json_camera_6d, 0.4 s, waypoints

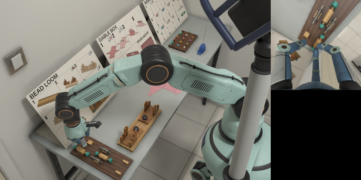R -224 214 1165, 8 63 77, -46 71 -53, 25, tips 0 -38 147, 10 6 147, -10 6 146. Base. Camera 1070, 0 -71 -71
{"arm": {"position": [-0.224, 0.214, 1.165], "rotation": [0.883, 0.316, -0.347, -0.463, 0.708, -0.534], "gripper": 0.025, "thumb": [0.000, -0.038, 0.147], "index": [0.010, 0.006, 0.147], "middle": [-0.010, 0.006, 0.146]}, "base": [0.000, 0.000, 0.000]}

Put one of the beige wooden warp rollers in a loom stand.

{"arm": {"position": [-0.244, 0.248, 1.183], "rotation": [0.853, 0.364, -0.374, -0.518, 0.680, -0.519], "gripper": 0.025, "thumb": [0.000, -0.037, 0.146], "index": [0.010, 0.006, 0.146], "middle": [-0.010, 0.006, 0.147]}, "base": [0.000, 0.000, 0.000]}
